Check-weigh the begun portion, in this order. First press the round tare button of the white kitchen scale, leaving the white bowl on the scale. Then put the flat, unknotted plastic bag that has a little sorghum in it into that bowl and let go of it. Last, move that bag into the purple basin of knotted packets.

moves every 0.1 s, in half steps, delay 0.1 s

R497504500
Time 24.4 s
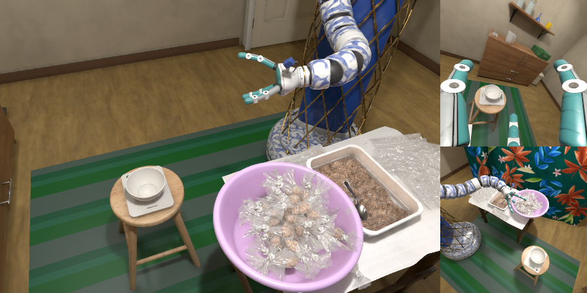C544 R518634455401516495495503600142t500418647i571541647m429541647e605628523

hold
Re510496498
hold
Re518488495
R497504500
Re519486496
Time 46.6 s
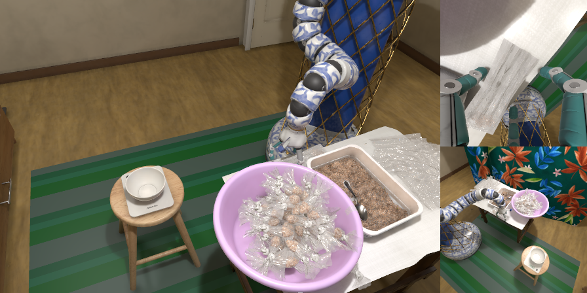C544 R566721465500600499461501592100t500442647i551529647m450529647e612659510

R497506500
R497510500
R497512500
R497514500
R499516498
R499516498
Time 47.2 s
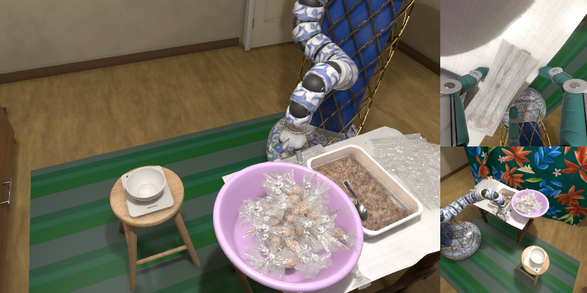C544 R566722465500600499461501592100t500442647i551529647m450529647e612660511

R499516498
R498514501
R497504500
hold
R499502498
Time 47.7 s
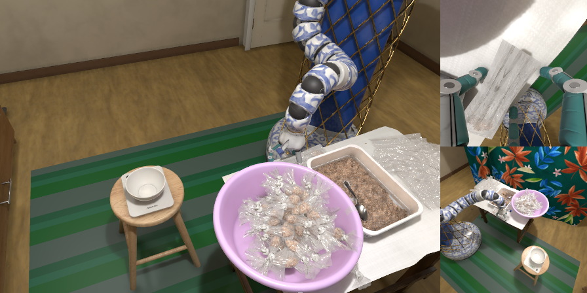C544 R566724465501600499461502592100t500442646i551529647m450529647e611661511

hold
hold
hold
R498500501
R498498501
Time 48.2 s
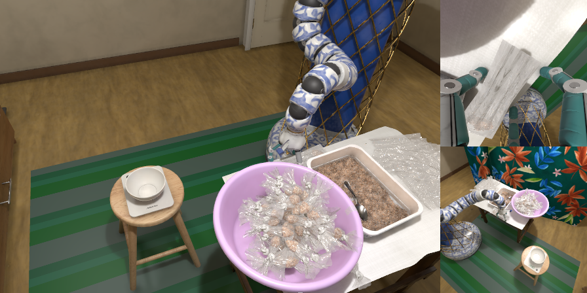C544 R566724465500600499461501592100t500442646i551529647m450529647e611661511

hold
hold
R499502498
hold
hold
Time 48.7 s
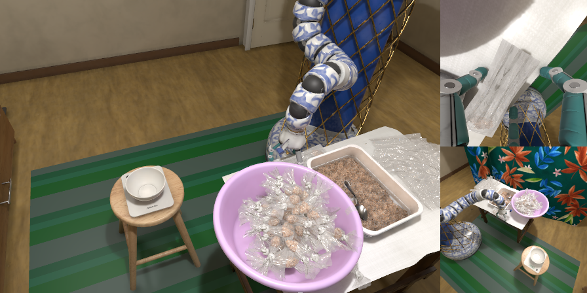C544 R566723465500600499461501592100t500442647i551529647m450529647e612661511

hold
hold
Rt500511500i491496500m510495500
Rt500519501i486493501m513493501
Rt500512504i492496503m508495503
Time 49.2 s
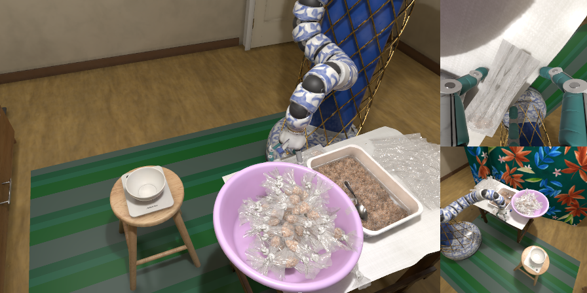C544 R566723465500600499461501592099t500442647i550528647m450528647e612661511

Rt500512502i490494501m510494501
Rt500514501i489494500m511494500
Rt500518499i488493499m512493499
Rt500517498i489493499m511494499
Rt500518497i489494499m511494499
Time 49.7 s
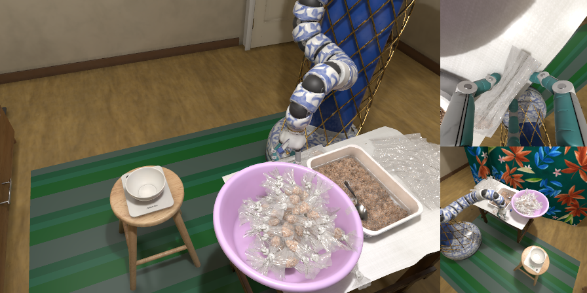C544 R566723465500600499461501592053t500469649i531518648m469518648e612660511

Rt500517496i490494499m510494499
Rt500517495i490494498m510494498
Rt500515495i490494498m510494498
Ri490494497m510494497
Ri490494497m510494497
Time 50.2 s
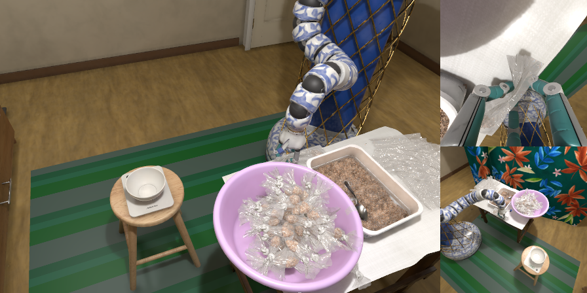C544 R566723465500600499461501592016t500493644i518510647m483510646e612661511

Ri490494496m510494496
Ri489494495m511494495
Ri489493495m511494495
Rm512494495
Ri488493494m512493494
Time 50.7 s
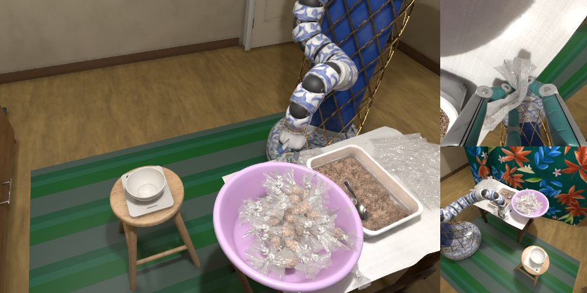C544 R566723465500600499461501592004t500497644i512507646m488507646e612661511

R497502500m512493494
R496490501500500503500
R491472501496500505500
R480438502488500514500
R469414505479500519500
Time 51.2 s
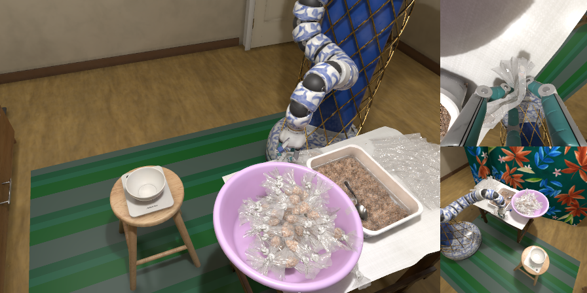C544 R566722465500600499461501592004t500496644i512506646m488506647e612660511

R460406506475500527500
R455414509473500531500
R453428509474500533500
R453434509473500534500e541512530
R453438509473500534500e535522532
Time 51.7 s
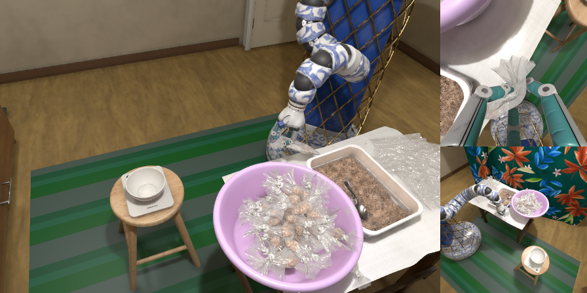C544 R557702466482596480460511591004t500496644i512506646m488506647e622653514

R451438507472500537500e536520534
R454444508474502533500
R457450506477502531500
R465460505481502525500
R471468504484500523500
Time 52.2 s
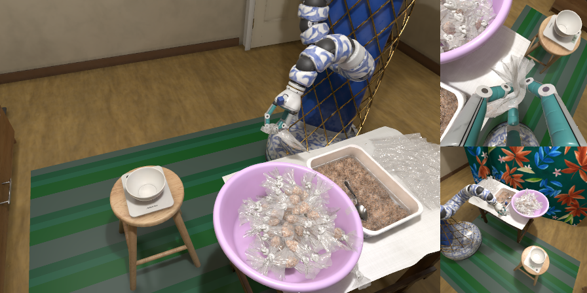C544 R547688467461584462457520588004t500496644i512506646m488506647e629655521

R481482504
R487492502494502509500
hold
hold
hold
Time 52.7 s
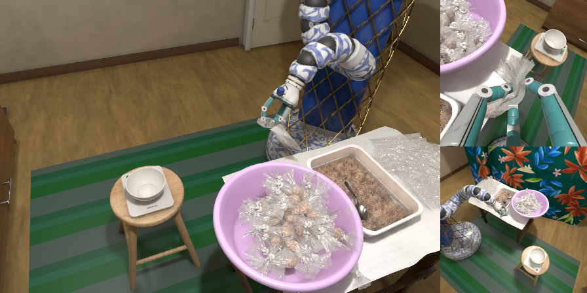C544 R543683468453577456455522586004t500496644i512506646m488506647e631656524

hold
hold
hold
hold
hold
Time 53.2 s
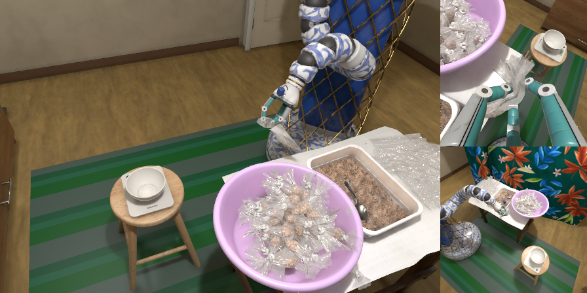C544 R543683468453576456455522587004t500496644i512506646m488506647e631656524

hold
hold
hold
hold
hold
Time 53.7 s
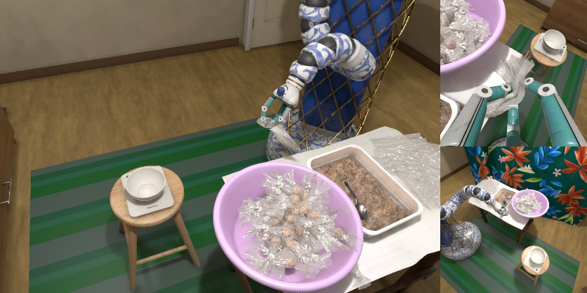C544 R543683468453576456455522587004t500496644i512506646m488506647e631656524

hold
hold
hold
hold
hold
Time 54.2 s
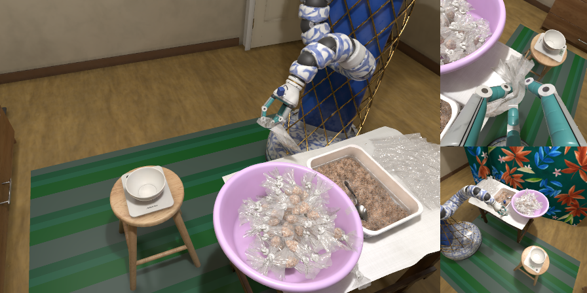C544 R543683468453576456455522587004t500496644i512506646m488506647e631656524

hold
hold
hold
hold
hold
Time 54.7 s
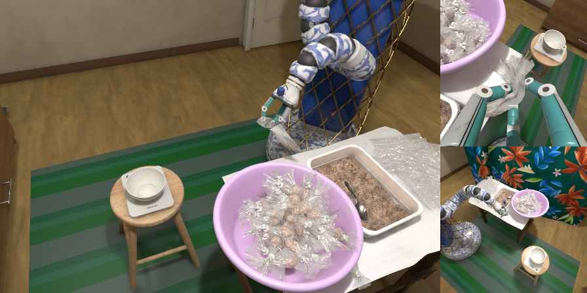C544 R543683468453576456455522587004t500496644i512506646m488506647e631656524

hold
hold
hold
hold
hold
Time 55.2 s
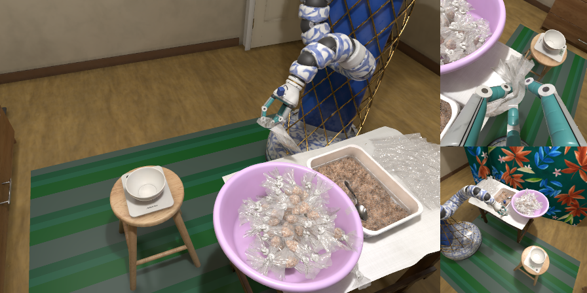C544 R543683468453576456455522587004t500496644i512506646m488506647e631656524

hold
hold
hold
hold
hold
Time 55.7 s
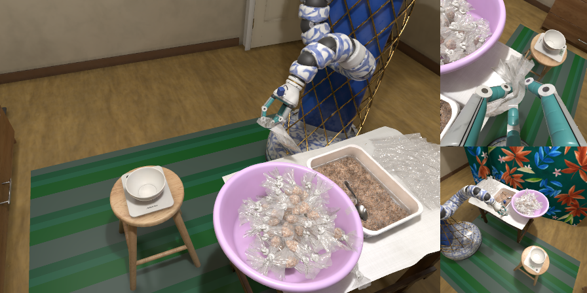C544 R543683468453576456455522587004t500496644i512506646m488506647e631656524

hold
hold
hold
hold
hold
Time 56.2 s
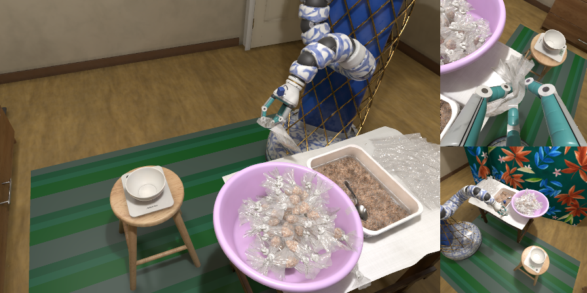C544 R543683468453576456455522587004t500496644i512506646m488506647e631656524

hold
hold
hold
hold
hold
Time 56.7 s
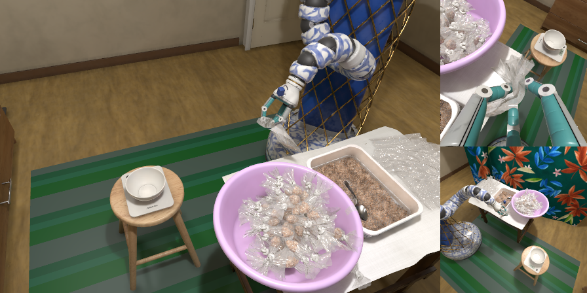C544 R543683468453576456455522587004t500496644i512506646m488506647e631656524

hold
hold
hold
hold
hold
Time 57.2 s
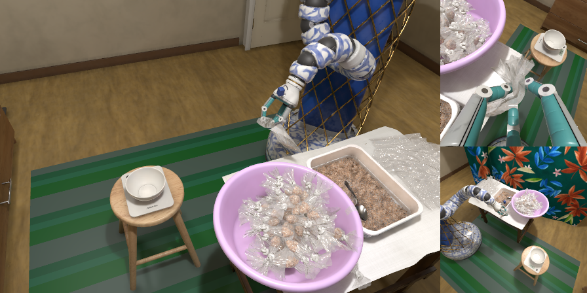C544 R543683468453576456455522587004t500496644i512506646m488506647e631656524

hold
hold
hold
hold
hold
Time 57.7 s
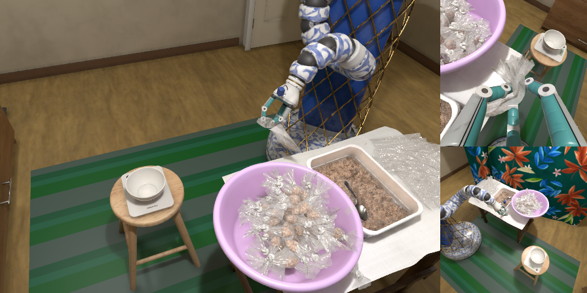C544 R543683468453576456455522587004t500496644i512506646m488506647e631656524

hold
hold
hold
hold
hold
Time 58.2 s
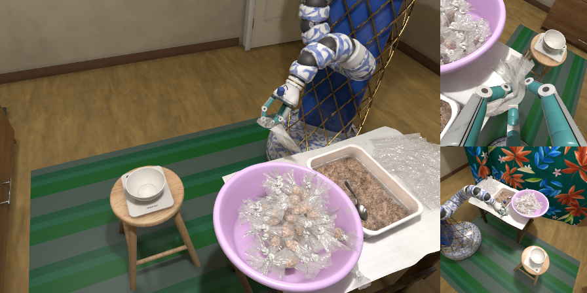C544 R543683468453576456455522587004t500496644i512506646m488506647e631656524

hold
hold
hold
hold
hold
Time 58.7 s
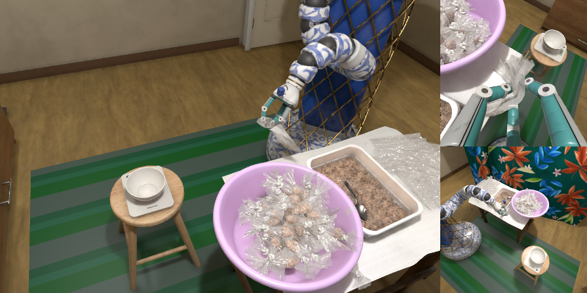C544 R543683468453576456455522587004t500496644i512506646m488506647e631656524

hold
hold
hold
hold
hold
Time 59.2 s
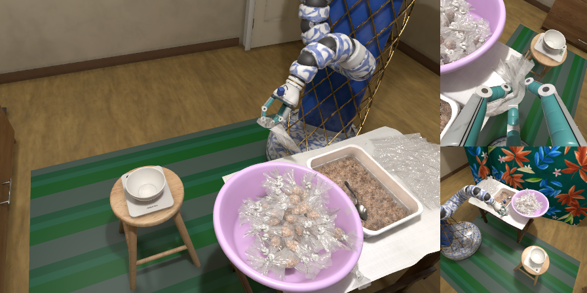C544 R543683468453576456455522587004t500496644i512506646m488506647e631656524

hold
hold
hold
hold
hold
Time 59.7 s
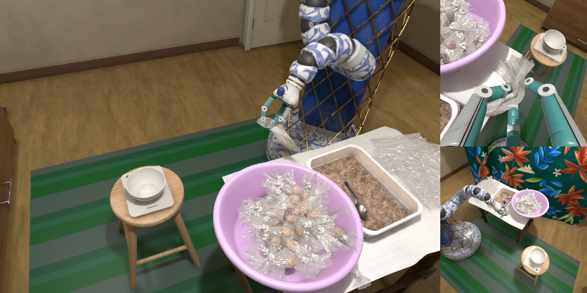C544 R543683468453576456455522587004t500496644i512506646m488506647e631656524

hold
hold
hold
hold
hold
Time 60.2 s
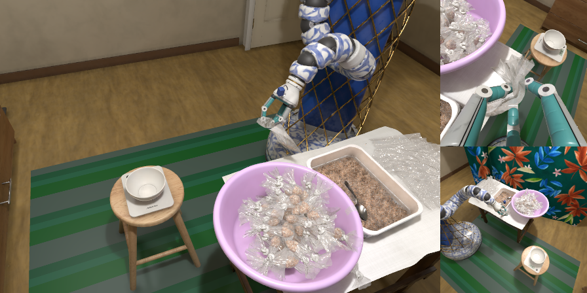C544 R543683468453576456455522587004t500496644i512506646m488506647e631656524

hold
hold
hold
hold
hold
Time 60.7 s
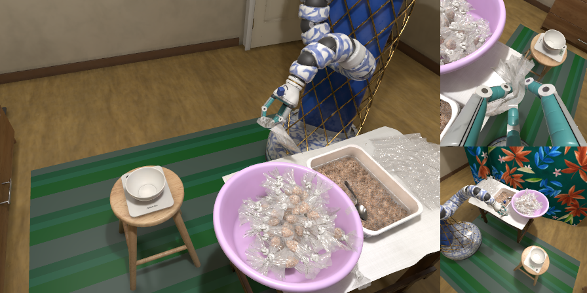C544 R543683468453576456455522587004t500496644i512506646m488506647e631656524

hold
hold
hold
hold
hold
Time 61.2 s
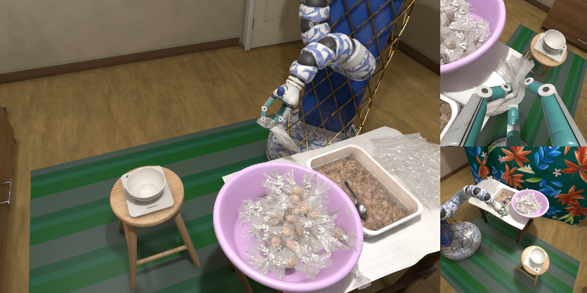C544 R543683468453576456455522587004t500496644i512506646m488506647e631656524

hold
hold
hold
hold
hold
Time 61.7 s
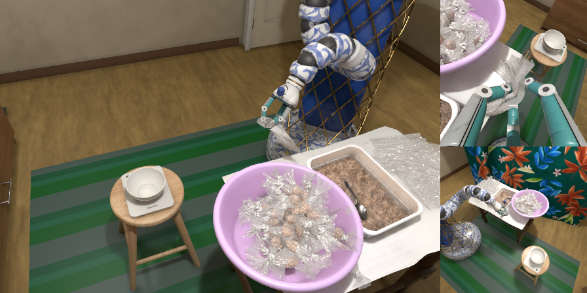C544 R543683468453576456455522587004t500496644i512506646m488506647e631656524

R472500495500498503500
R443494489500494507500
R406488485502492513500
R384484481500490517500
R371482480499490520500e405504466
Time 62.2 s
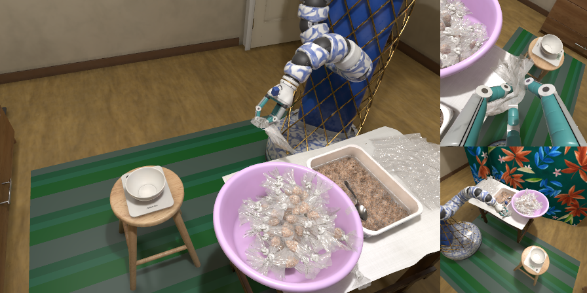C544 R535682466451575455452520586004t500496644i511506646m488506647e625656521

R366480480499488520500e400500470
R365478478499488520500
R365478478499488520500
R365480478499488520500e384518481
R366482480499488520500e382524488
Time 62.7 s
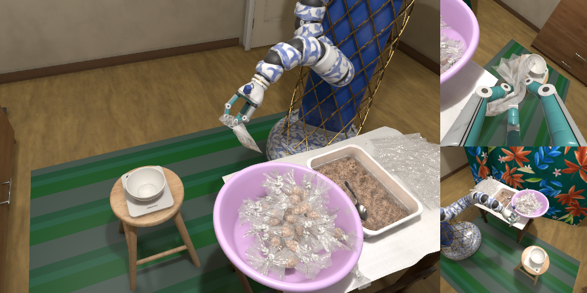C544 R507676462444568452444512582004t500496644i511506646m489506647e603657514

R366484480499488520500e378520490
R364486481498488518500e376516497
R365490478499488516500e369518502
R365498478499488513500e364522508
R363506479500488510500i488493494e349530515
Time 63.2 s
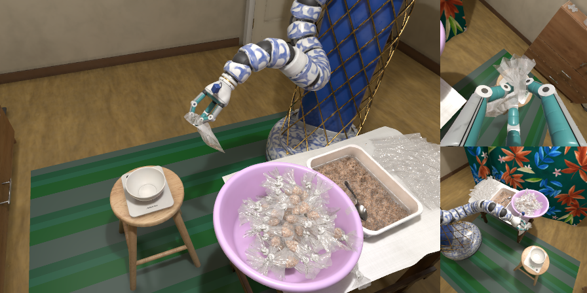C544 R479672457440560448436503577004t500495644i511506646m489506647e577661512

R365514478499490506500
R363518479500490503500
R365524478500490500500
R366528480500490497500
R369530480502492496500
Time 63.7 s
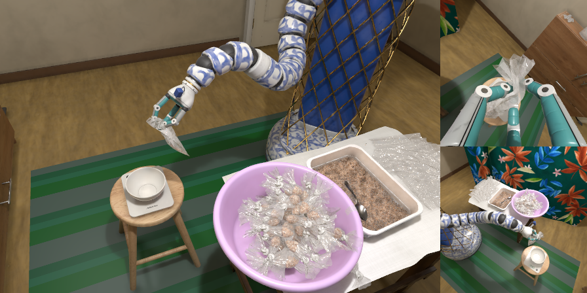C544 R450674452440558444431499573004t500495645i511506647m489506647e545665515

R380526482500492497500
R399526485500494497500
R424520490500494497500
R447514494
R468510496499496498500
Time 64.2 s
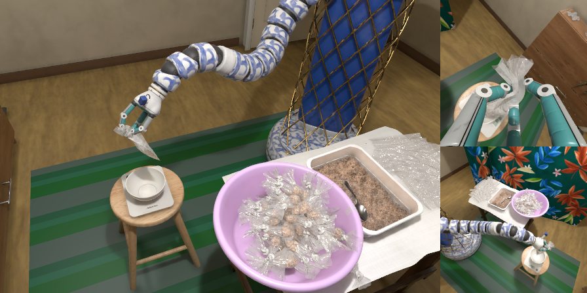C544 R426679448444560443428499570004t500495645i511506647m490507647e517661522

hold
hold
hold
hold
R499506498
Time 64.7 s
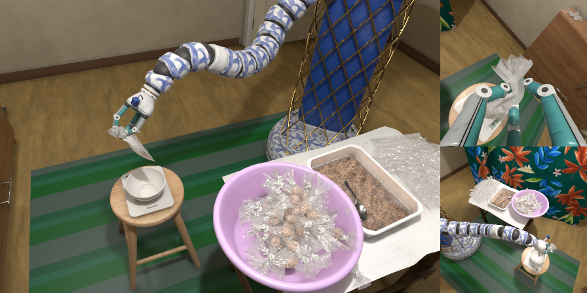C544 R422680448445560442427500569004t500495645i511506647m490507647e512660524

hold
R500506497
hold
hold
hold
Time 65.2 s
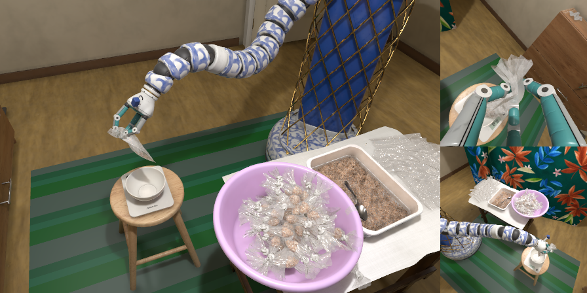C544 R422680447445560442427500569004t500495645i511506647m490507647e512660524

hold
hold
hold
R497508500
R497518500e501512502
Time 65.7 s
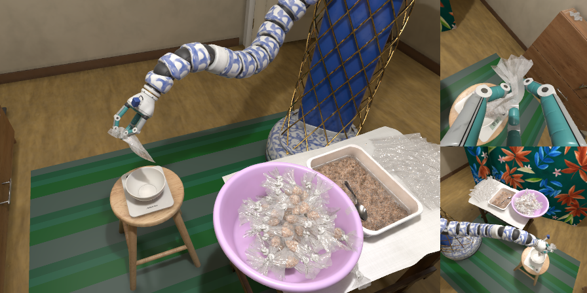C544 R422680447445560442427500569004t500495645i511506647m490507647e512660524

R497534500e501530502
R499552498e500548500
R499566498e501558502
R499570498e501562502
R498564501e501560502
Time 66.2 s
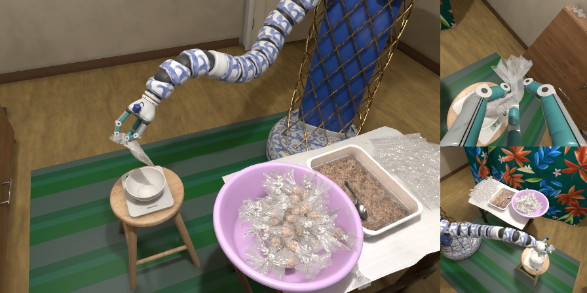C544 R422687447445560442427500569004t500495645i511506647m490507647e512667524

R497550500e499554498
R497532500e496534498
R499516498e499514498
hold
hold
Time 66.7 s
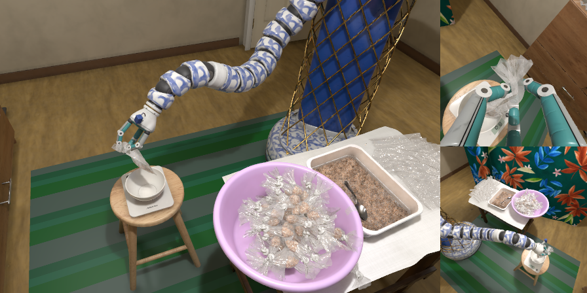C544 R422696447445560442427500569004t500495645i511506647m490507647e512676524

hold
hold
hold
hold
hold
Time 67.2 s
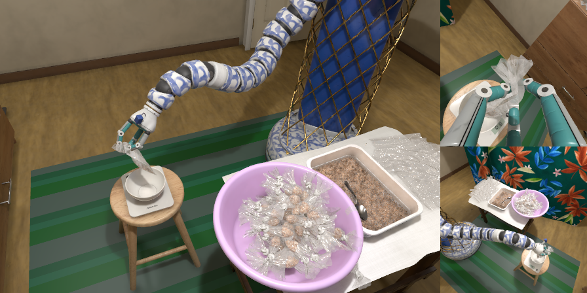C544 R422696447445560442427500569004t500495645i511506647m490507647e512676524

hold
hold
hold
hold
hold
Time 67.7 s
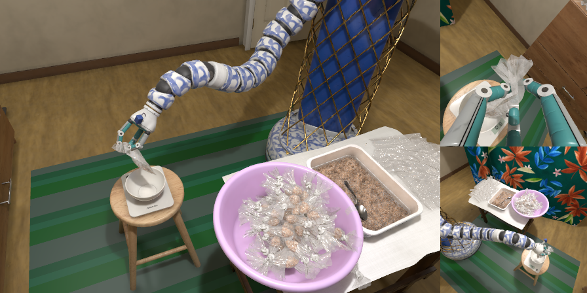C544 R422696447445560442427500569004t500495645i511506647m490507647e512676524

hold
hold
hold
hold
hold
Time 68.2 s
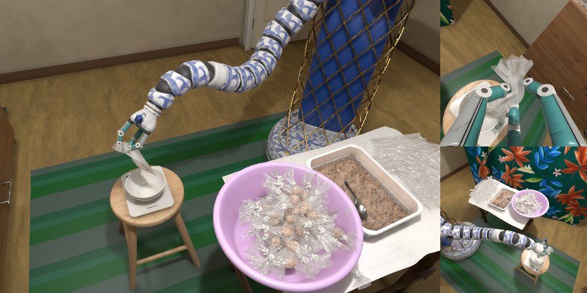C544 R422696447445560442427500569004t500495645i511506647m490507647e512676524

hold
hold
hold
hold
hold
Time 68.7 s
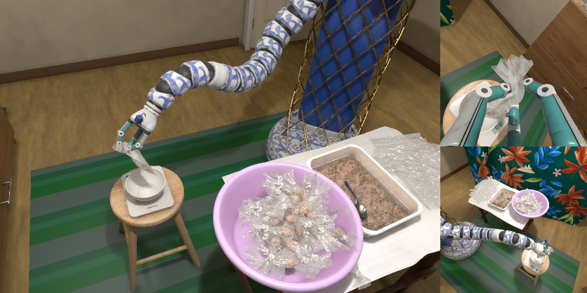C544 R422696447445560442427500569004t500495645i511506647m490507647e512676524

hold
hold
hold
hold
hold
